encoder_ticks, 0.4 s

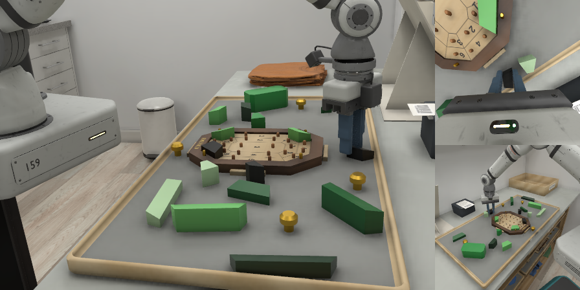R joints -25 51 82 0 48 -137, 632 271 37, 0 0 -100, 31 95 0, 22. Torso joints 505. Camera 832 -497 340, -50 79 -35, 86 51 -7
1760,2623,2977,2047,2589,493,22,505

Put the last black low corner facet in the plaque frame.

1760,2613,2977,2047,2599,493,0,506
